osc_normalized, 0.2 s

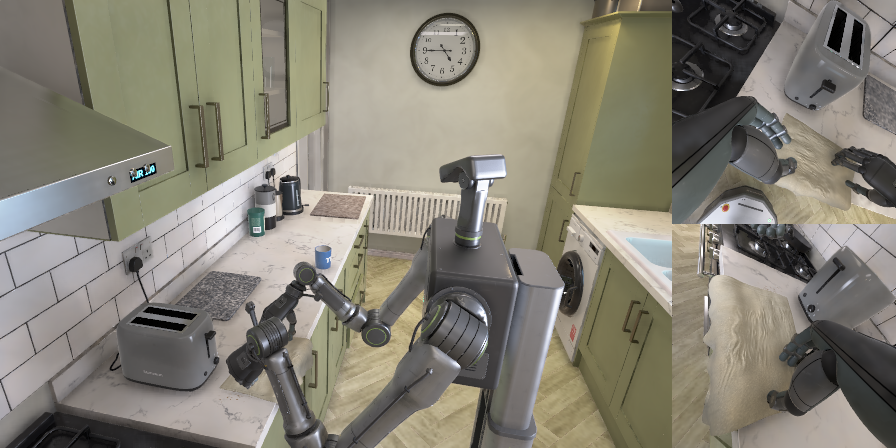R 601 -104 929, 0 0 -100, 62 78 0, 55, tips 19 20 148, 25 92 150, 5 92 149, -15 92 145, -33 95 130. L 584 138 1056, 0 -79 -61, -74 -41 53, 25, tips 18 -35 148, 25 -77 149, 5 -77 149, -15 -77 144, -33 -80 130. Camera 172 999 1828, 20 -91 -37, -97 -22 2

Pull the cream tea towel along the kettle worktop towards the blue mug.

[0.072, -0.124, -0.001, 0.001, -0.001, 0.038, 0.03, -0.007, 0.000, 0.000, 0.001, 0.002, -0.007, 0.000, 0.000, 0.000, 0.000, 0.000, 0.000, 0.000, 0.000, 0.000, 0.000, -0.001, 0.000, 0.000, 0.000, 0.000, 0.57, 0.000, 0.000, 0.000, 0.000, 0.000, 0.000, 0.000, 0.000, 0.000, 0.000, 0.000, 0.000, 0.000, 0.000, 0.000]
